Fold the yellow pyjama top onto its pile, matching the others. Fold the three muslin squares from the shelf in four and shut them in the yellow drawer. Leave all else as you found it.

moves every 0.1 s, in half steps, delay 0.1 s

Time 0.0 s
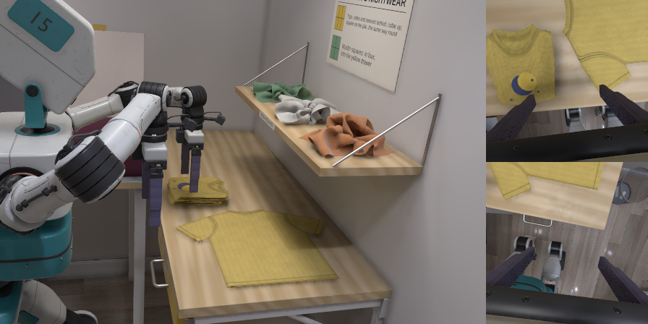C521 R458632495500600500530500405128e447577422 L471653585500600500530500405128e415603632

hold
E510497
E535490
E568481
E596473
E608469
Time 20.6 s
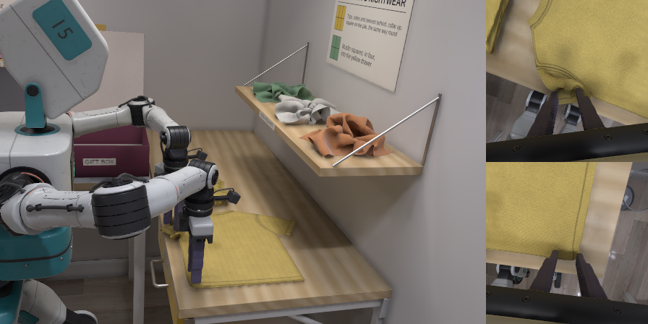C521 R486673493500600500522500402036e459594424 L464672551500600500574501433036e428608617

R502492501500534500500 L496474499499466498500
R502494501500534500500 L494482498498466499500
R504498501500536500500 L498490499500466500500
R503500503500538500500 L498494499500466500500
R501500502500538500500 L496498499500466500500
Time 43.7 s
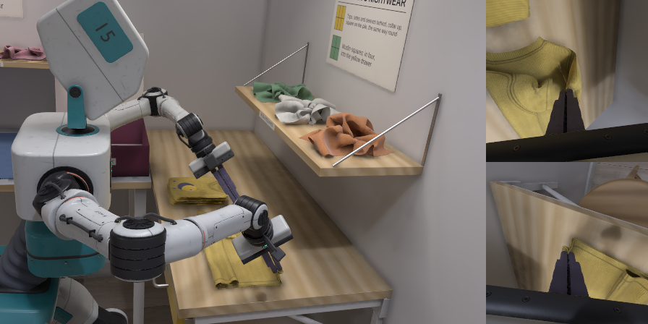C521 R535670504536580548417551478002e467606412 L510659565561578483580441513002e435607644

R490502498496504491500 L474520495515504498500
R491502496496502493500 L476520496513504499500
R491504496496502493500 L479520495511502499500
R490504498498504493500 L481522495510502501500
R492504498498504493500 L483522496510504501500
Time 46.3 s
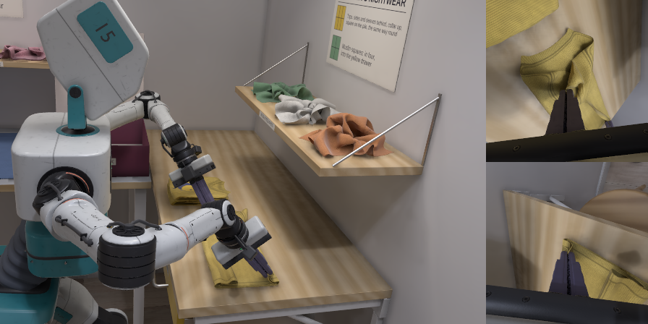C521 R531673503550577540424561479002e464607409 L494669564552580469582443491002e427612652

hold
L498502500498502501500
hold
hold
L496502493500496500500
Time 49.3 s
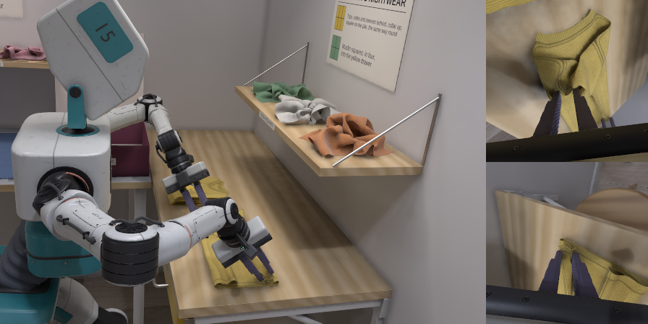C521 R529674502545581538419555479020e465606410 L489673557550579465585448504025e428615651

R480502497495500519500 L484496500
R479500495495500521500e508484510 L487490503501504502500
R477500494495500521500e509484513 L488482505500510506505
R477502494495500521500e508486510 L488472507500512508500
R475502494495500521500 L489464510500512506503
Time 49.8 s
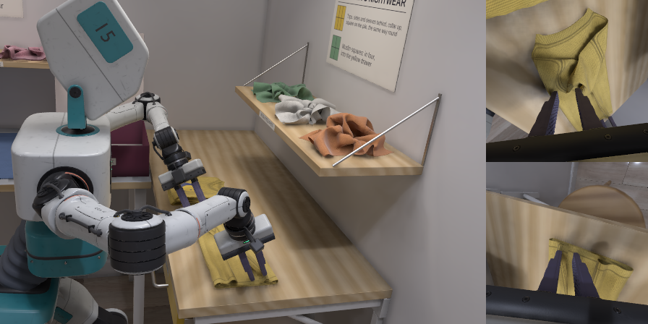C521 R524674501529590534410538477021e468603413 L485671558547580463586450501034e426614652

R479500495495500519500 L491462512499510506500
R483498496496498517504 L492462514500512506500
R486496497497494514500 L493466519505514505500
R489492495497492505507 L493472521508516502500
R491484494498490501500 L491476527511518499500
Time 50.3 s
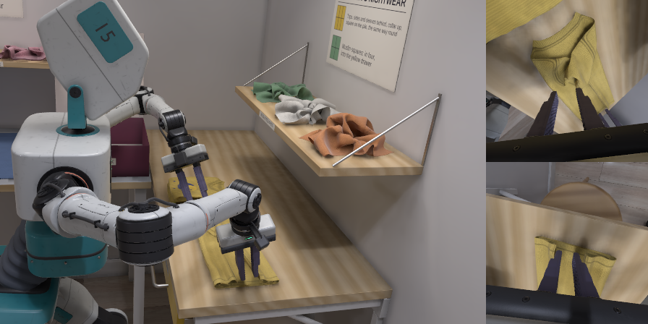C521 R518673499512595530406520472021e470601416 L483660562537583459589455488037e420609655

R494476492498490501511 L490476532513518499500e482486508
R496468491498490501500 L491478537513518499500e480486507
R496462491498488501503 L492478539511518499500e477492509
R498458491498488501500 L491480543511518499500e477496509
R500458492498490501500 L491482543510516501500
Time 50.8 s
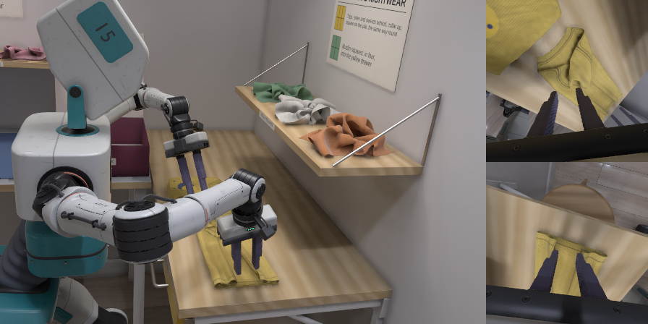C521 R517665497508595529409519463035e469598415 L480654572532587462584456469037e414607657

R501474494 L494490525508510500500
R500492498498498500500 L498498508
hold
R500500500 L500500500
R500500502500498500503 L499498504500502500503
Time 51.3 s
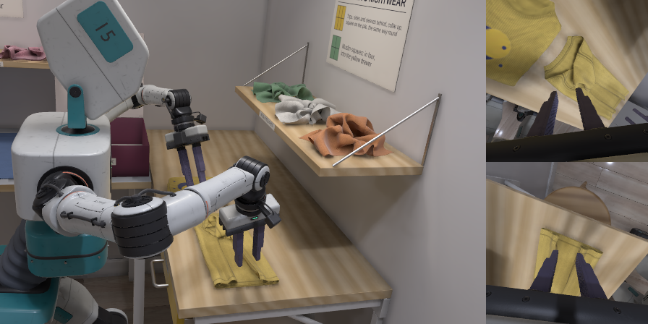C521 R517661496507596528411518459035e469597416 L479652576529589465582457461037e413606658

R496494517496488499500 L494492525504508499500
R491490537492478498500 L488488548511514497505
R490488547493474496500 L485484558514516495500
R488488546493472496500 L485484558516518496503
R488488546492472498500 L486484556516518496500
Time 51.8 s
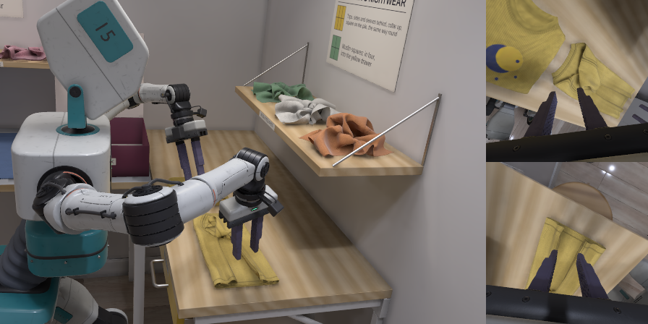C521 R515658504504597525419518444038e474593424 L476649586528591468576459450045e406607660

R489490549490472498504e524474552 L486486554516516496503
R489492551491472496500e523474554 L487488552516516496500e472496503
R489492551493472496500e521480553 L487488550516518496503
R487496550492472498500 L489490549516518496500
R487498552492472498500 L490492547515516498500
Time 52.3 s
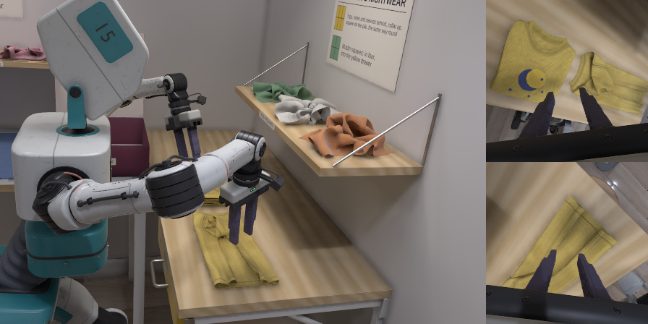C521 R512656517501599517438514423042e480587439 L472645601528593477564464432051e398607662

R488498555495474497500 L490492545515516500500
R488500555497474497500 L491494543514518502503
R489502557497472497500 L493494542515518504500
R488502561497472497500 L493496542515518504500
R488504563497474497500e511494563 L492496539515516504500
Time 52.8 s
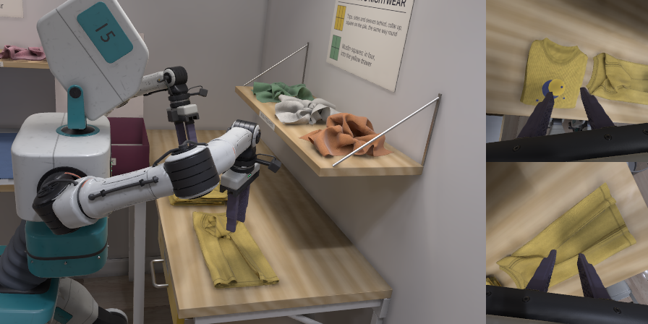C521 R508656533500599512460511409042e485586455 L470643613524596486552475418054e396608662

R488504563497474497500e508494564 L492496539515516504503
R488502563497472497500e506498564 L494496538515518504500
R488504563497472497500 L494496538515518504500
R486506561497474497500 L495498536516516502500
R486506561499474498500 L497498534516516502504
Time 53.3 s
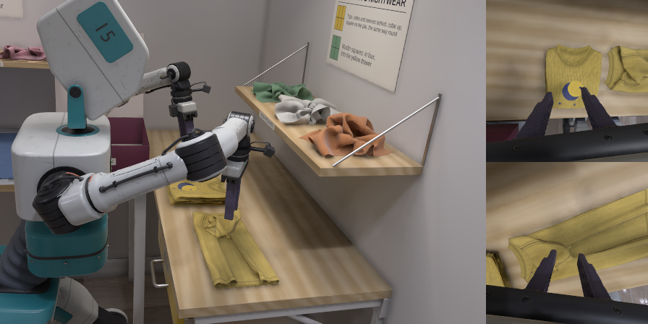C521 R504657550500600507485507401042e487586473 L468642623519598496538489408057e396607662

R489506557499472498500 L498498532515518504500
R490508555497474497500 L499498529514516503500
R490510555496478499500 L499500518508510502500
R488514555496480499500
R490520553496482499500
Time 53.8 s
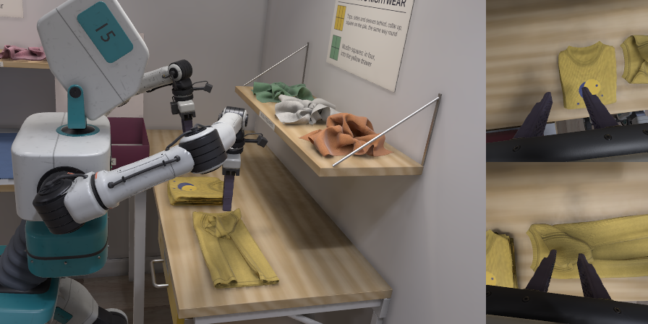C521 R501659565499600504509504400042e486590491 L467642630516599504526500403061e397607662

R489524551496482499500
R491526541496482499500
R494526530496484499500
R498524516498490500500
R500522508
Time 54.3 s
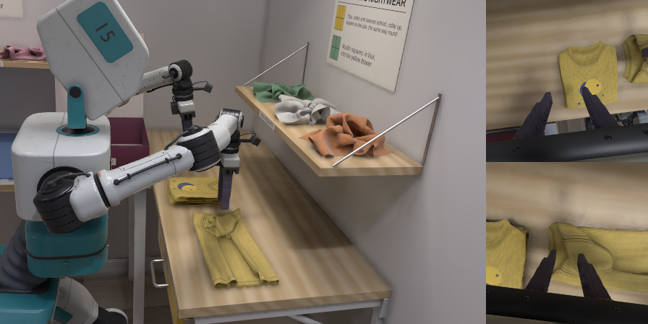C521 R499666576499600500525500403042e483596503 L467642630516599504526500403061e397607662

R501520502
R500518500
R500512500
hold
hold
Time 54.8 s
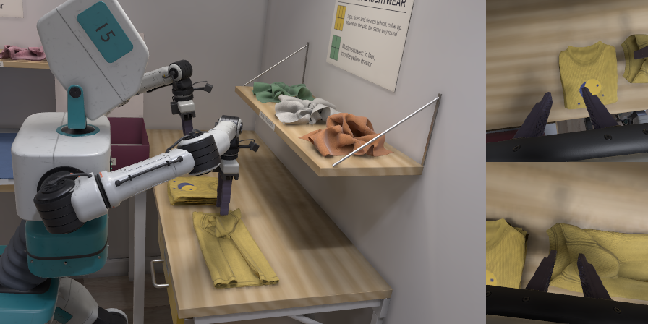C521 R499670577499600500525500403042e483598504 L467642630516599504526500403061e397607662

hold
R497506497498500500500
R493514494495498497500e495494505
R491516494493498496500
R495514495494500499500
R497514497
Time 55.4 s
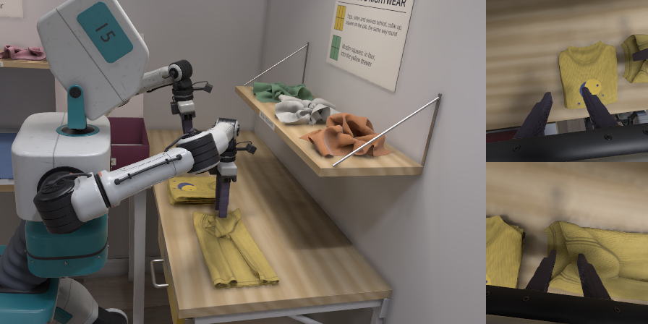C521 R497673576501600497526496404042e482597505 L467642630516599504526500403061e397607662

R499514498498500500500
R499512498
R500510500
R500506500
hold
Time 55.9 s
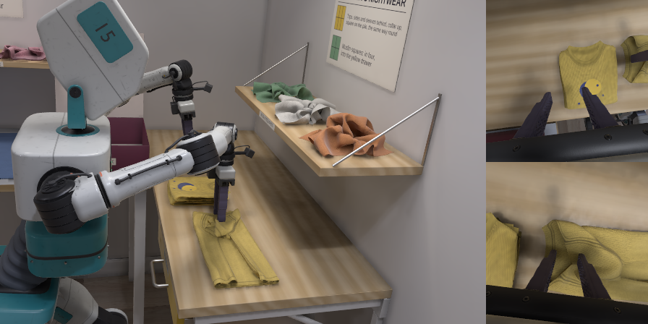C521 R497676575502600495526495404042e483599505 L467642630516599504526500403061e397607662

hold
hold
R500502500
R500504500
hold
R500504500
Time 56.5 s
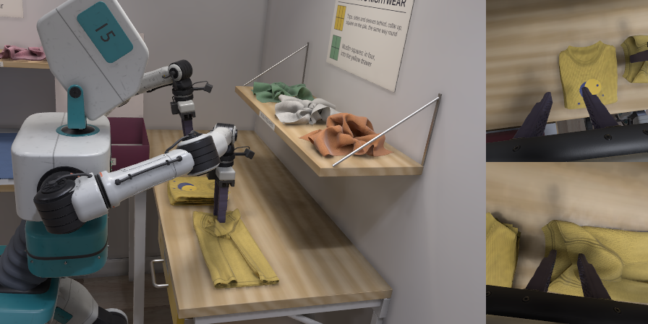C521 R497676575502600495526495404042e483599505 L467642630516599504526500403061e397607662

R500504500
R500504500
R500504500
R500506500
hold
L500500500
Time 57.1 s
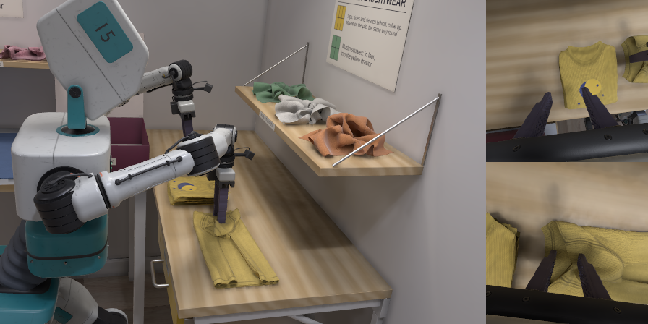C521 R497677575502600495526494404042e483599505 L467642630516599504526500403061e397607662

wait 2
R500504498502500500493
R501506496
R501506494500500500490
R502506492500500500490
R502506492500500500490
